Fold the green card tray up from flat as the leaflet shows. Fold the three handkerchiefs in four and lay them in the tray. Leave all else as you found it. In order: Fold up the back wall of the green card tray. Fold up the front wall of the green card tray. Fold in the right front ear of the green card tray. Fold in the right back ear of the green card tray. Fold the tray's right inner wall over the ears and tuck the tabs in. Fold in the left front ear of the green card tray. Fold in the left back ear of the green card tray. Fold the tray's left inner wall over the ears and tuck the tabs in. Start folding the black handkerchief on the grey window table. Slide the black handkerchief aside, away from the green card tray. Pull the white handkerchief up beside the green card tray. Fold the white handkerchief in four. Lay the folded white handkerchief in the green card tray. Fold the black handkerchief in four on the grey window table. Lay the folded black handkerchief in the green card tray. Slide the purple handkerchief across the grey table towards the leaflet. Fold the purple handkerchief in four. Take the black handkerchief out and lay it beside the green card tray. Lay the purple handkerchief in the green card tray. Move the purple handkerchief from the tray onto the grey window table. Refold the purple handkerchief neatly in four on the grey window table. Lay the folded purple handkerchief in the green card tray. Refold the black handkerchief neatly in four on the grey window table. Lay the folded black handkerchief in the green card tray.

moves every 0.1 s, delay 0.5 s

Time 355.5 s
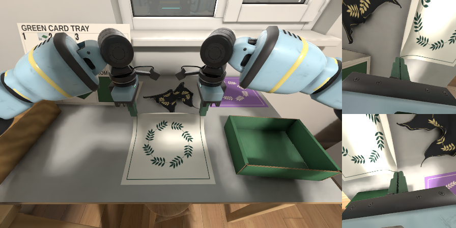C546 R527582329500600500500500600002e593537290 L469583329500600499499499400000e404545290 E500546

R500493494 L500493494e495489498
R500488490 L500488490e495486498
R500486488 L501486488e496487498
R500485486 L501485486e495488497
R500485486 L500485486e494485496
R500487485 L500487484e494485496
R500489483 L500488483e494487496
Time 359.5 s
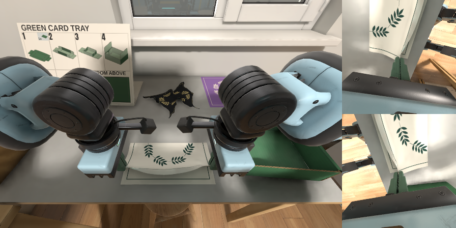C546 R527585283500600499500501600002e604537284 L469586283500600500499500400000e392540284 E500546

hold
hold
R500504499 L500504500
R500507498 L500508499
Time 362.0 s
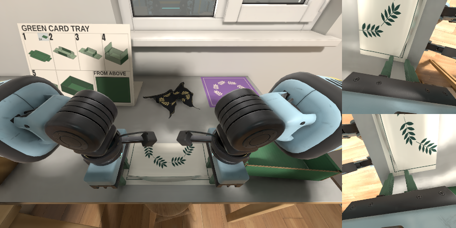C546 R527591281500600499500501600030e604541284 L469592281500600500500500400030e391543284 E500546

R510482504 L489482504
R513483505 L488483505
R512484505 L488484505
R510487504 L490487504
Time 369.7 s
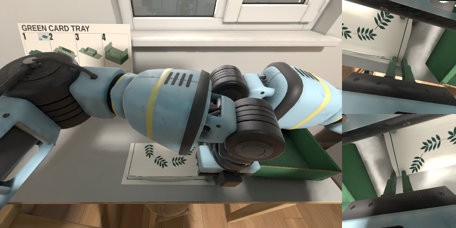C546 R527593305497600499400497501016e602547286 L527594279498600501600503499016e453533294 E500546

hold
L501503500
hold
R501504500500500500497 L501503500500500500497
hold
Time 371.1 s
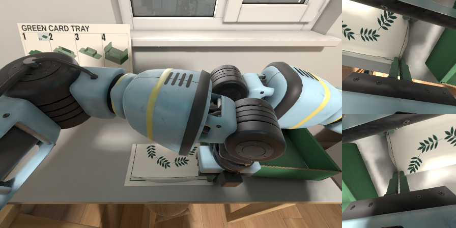C546 R527593305498600499400498501006e602547286 L528594279498600501600502499007e453533294 E500546

hold
hold
R501503500
hold
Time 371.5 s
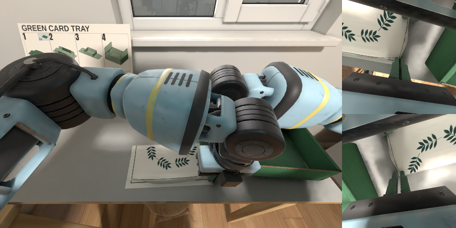C546 R527593305498600499400498501010e602547286 L528594279498600501600502499003e453533295 E500546

hold
R500504500
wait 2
R501500500 L500501501
R501497500500500499500 L500497501500500499500
R500491500500500498500 L499491500500500498500
R498486500 L498487500500500498500
R497484500 L497486500
R496485500 L497486500
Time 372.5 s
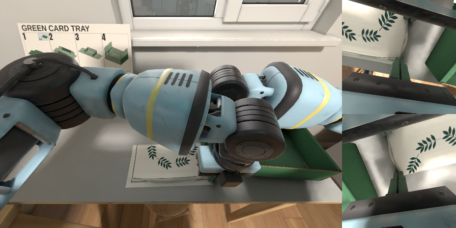C546 R527593305498600499400498501002e602547286 L528594279498600501600502499002e453533294 E500546

R496485500 L496486500
R495486500 L495486500
R496489500 L496489500
R497492500 L498492499
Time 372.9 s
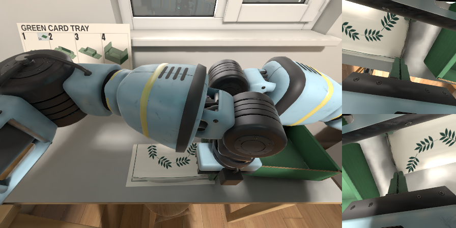C546 R527590305500600499400500501002e601545286 L527591279500600501600500499002e451532294 E500546

R499496500
L500499500
hold
hold
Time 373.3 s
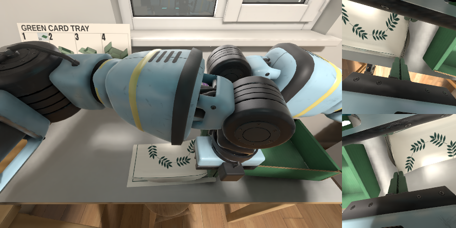C546 R525583305500600499400500501002e599542287 L525585279500600501600500499002e449529294 E500546

hold
R500500500
R500501500 L500501500
R502504500 L501504500
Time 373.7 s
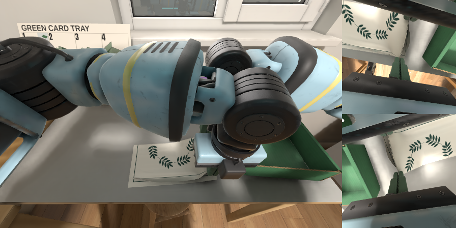C546 R524581305500600499400500501002e598541288 L525582279500600501600500499002e449528294 E500546

R503507500 L503507500
R504510500 L505510499
R505512500 L505512499
R506512500 L505513500
R505512500 L505513500
R505512500 L505512499
R505511500 L505511499
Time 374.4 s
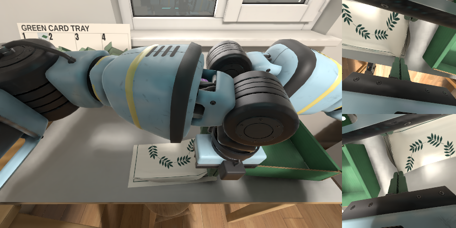C546 R525582305500600499400500501002e599542287 L525584279500600501600500499002e450528294 E500546

R504509500 L504509499
R502506500 L502506499
hold
hold
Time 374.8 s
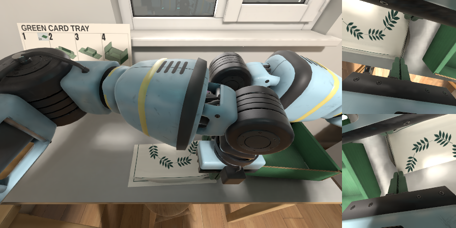C546 R527588305500600499400500501002e601545286 L528589279500600501600500499002e452532294 E500546

hold
L500499500500500500514e499497500
Re500496500 L500499500500500500528e500496500
R500500500 L500497500
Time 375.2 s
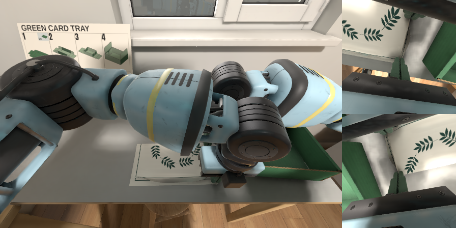C546 R529592305500600499400500501002e602547285 L529593278500600501600500499002e454534294 E500546

L500495499
L500493498
L500492498
L500494498
hold
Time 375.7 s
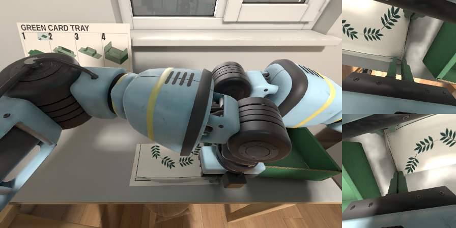C546 R529592305500600499400500501002e602547285 L529593278500600501600500499013e454533294 E500546

L500500500
hold
hold
L500501500
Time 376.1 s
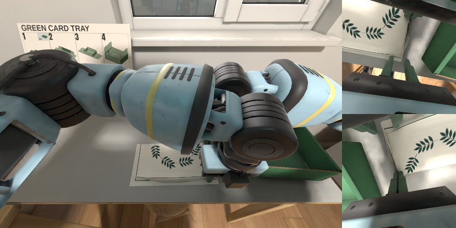C546 R529592305500600499400500501002e602546285 L529591277500600501600500499030e454531294 E500546

L501503500501500500496
L501505500
L501506500502500500497
L500507500502499501500
L500506500502499501500
L501505500502500500500
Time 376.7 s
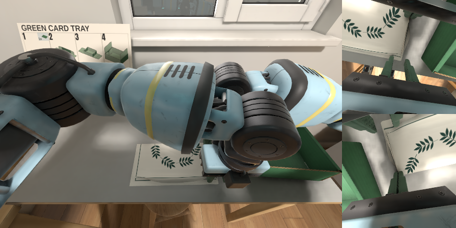C546 R529592305500600499400500501002e602546285 L529590277500600501600500499030e454531294 E500546

L501504499
hold
hold
hold
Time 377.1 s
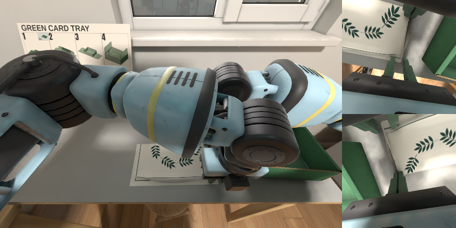C546 R529592305500600499400500501002e602546285 L530592277500600504600500500023e455532294 E500546

L500501501
L500503501
L500504500
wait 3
L500505500500500500495
hold
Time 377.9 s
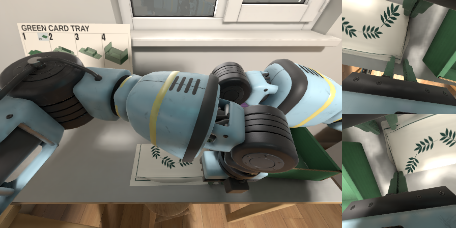C546 R529592305500600499400500501002e602546285 L530594277500600506600500500023e455532294 E500546

L500504500
hold
L500504500500500500496
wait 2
L501505500
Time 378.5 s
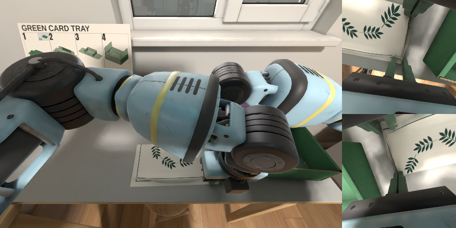C546 R529592305500600499400500501002e603546285 L530594277499600506600501500018e456532294 E500546

L501505500500500499497
hold
L500504500
hold
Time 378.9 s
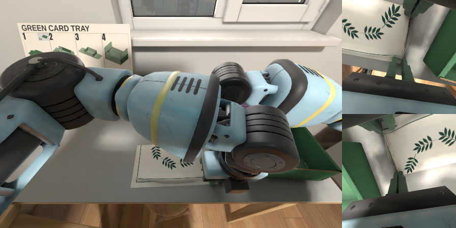C546 R529592305500600499400500501002e602546285 L530594277499600506600502500014e456532294 E500546

L501504500500500500497
L501505500500500500507
hold
L500504500
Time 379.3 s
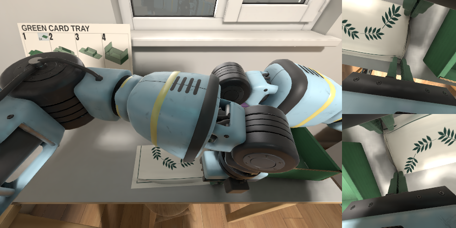C546 R529592305500600499400500501002e603546285 L530594277499600506600501500012e456532294 E500546

L500504500500500499497
hold
L500505500
L500505500500500500506
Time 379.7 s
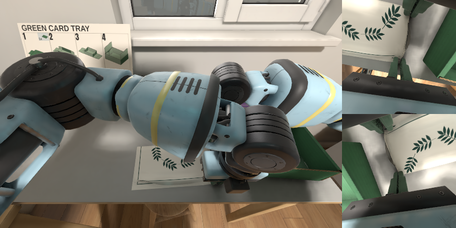C546 R529592305500600499400500501002e603546285 L530594277499600506600501500009e456533294 E500546

L500505500500500500504
L500504500
L500504501500500500495
hold
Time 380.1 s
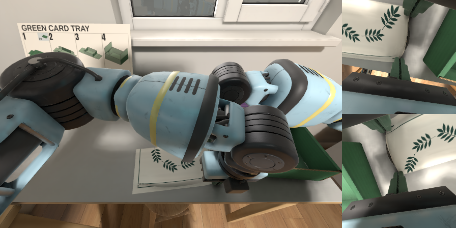C546 R529592305500600499400500501002e603546285 L530594277499600506600501499002e456533294 E500546

L500505500
hold
hold
L500504500
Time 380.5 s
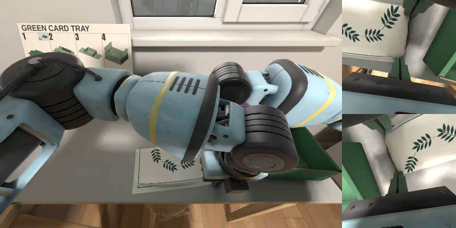C546 R529592305500600499400500501002e602546285 L530594277499600506600501499003e456533294 E500546

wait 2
R500497500 L500501500
R500494500 L500497500
R498490500 L499491500500500499500
R496488500 L497486500
R494487500 L495485500
R494487499 L494485499
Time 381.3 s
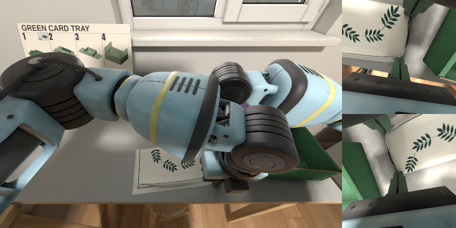C546 R529592305500600499400500501002e602546285 L530594277499600506600501499002e456533294 E500546

R494488499 L494485499
R494488500 L494486499
R495490500 L495489499
R497493499 L496492500
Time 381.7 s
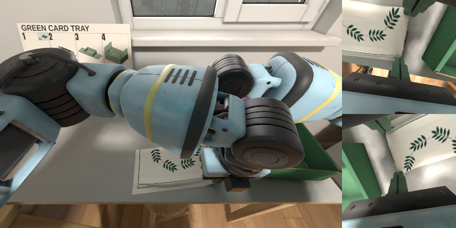C546 R528588305500600499400500501002e602545286 L529591277500600506600500499002e454531294 E500546

R499497500 L498496500
R499499500
hold
R500500500
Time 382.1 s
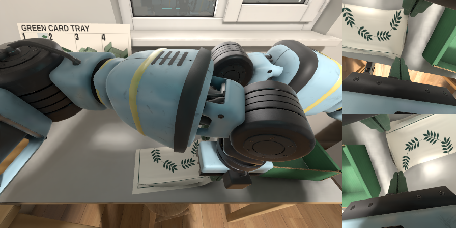C546 R525582305500600499400500501002e599542287 L526584277500600506600500499002e452528294 E500546

hold
hold
hold
hold
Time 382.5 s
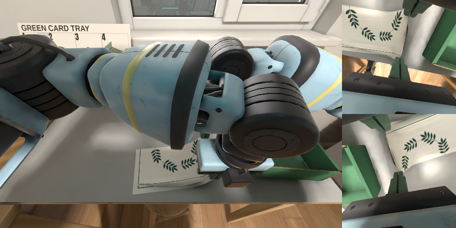C546 R524581305500600499400500501002e598541288 L525582277500600506600500499002e451527294 E500546

hold
hold
hold
hold
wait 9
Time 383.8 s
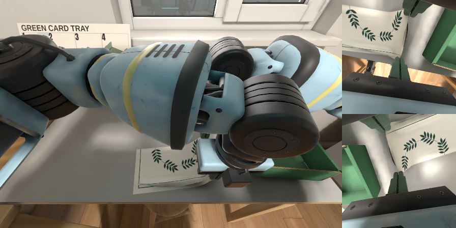C546 R524581305500600499400500501002e598541288 L526582277500600506600500499002e451527294 E500546

hold
hold
hold
hold
hold
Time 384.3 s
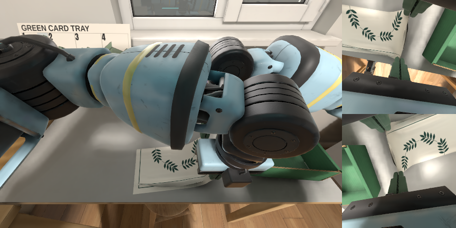C546 R524581305500600499400500501002e598541288 L526582277500600506600500499002e451527294 E500546

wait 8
R497497500 L497497499
R493493499 L494494499
R489488499 L490490499
R487485499e488482504 L487488499
R485485498e488475503 L486488498
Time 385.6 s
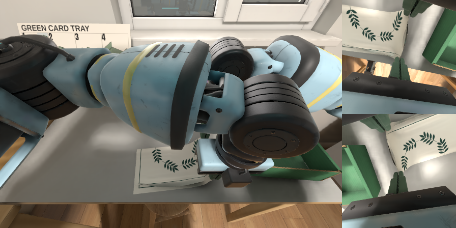C546 R524581305500600499400500501002e598541288 L526582277500600506600500499002e451527294 E500546

R484486498e487480503 L485489498
R483488498 L485490498
R482490499 L484492498
R481491499 L483493498
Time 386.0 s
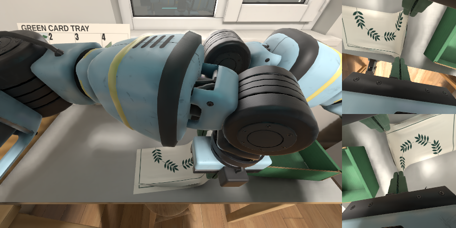C546 R521577304500600499400500501002e595539289 L522579276500600506600500499002e448526294 E500546

R480492498 L483493498e483494499
R480494497 L482495498
R480496497 L482497498
R479498498 L482499498
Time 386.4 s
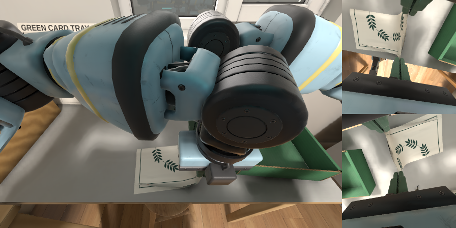C546 R515572304500600499400500501002e589531290 L517575276500600506600500499002e442523294 E500546

R479500499 L482500498
R480503498 L482503498
R480506498 L483505498
R480507498e483498501 L483506498
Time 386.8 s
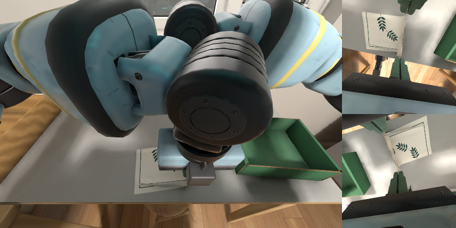C546 R505568303500600499400500501002e581529292 L508572275500600506600500499002e435521294 E500546

R480508498e482499501 L483507498
R481509498 L484509498
R483512498 L485511498
R484512499 L486511499
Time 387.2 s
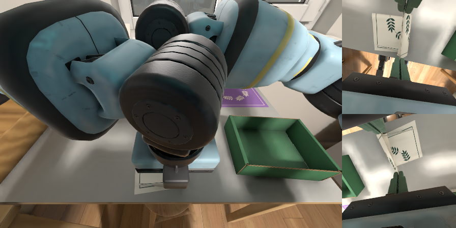C546 R496568302500600499400500501002e572528294 L500572274500600506600500499002e427522294 E500546

R484515498 L486513499
R485516498 L487514499
R486516499 L487514498
R488516499 L489514499
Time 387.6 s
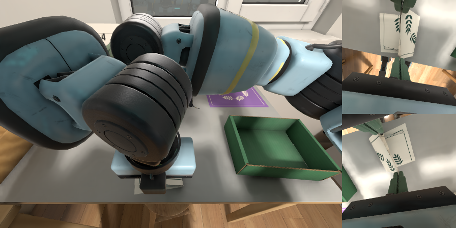C546 R488572301500600499400500501002e565529295 L493576273500600506600500499002e420524293 E500546

R489517498 L491515499
R491514499 L492513499
R494510500 L494509499
R497505500 L497504499
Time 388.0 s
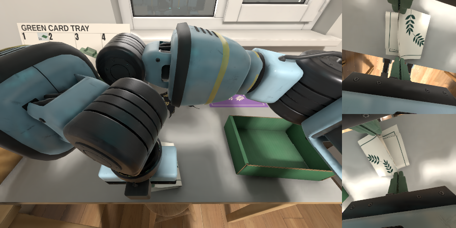C546 R481579301500600499400500501002e558532295 L487582273500600506600500499002e414528292 E500546

hold
hold
hold
hold
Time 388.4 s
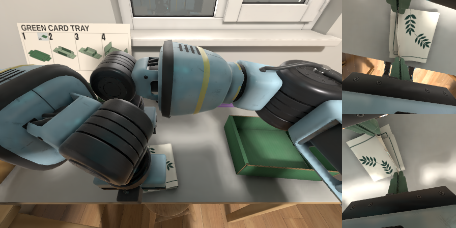C546 R477585300500600499400500501002e554536295 L484587273500600506600500499002e409532292 E500546

hold
hold
hold
hold
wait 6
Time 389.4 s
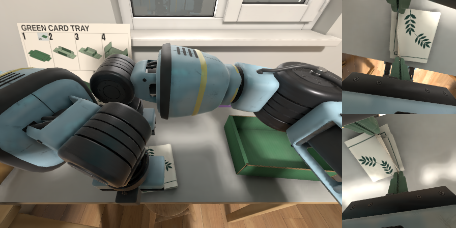C546 R476586300500600499400500501002e553537295 L483588272500600506600500500002e409533291 E500546

hold
hold
hold
hold
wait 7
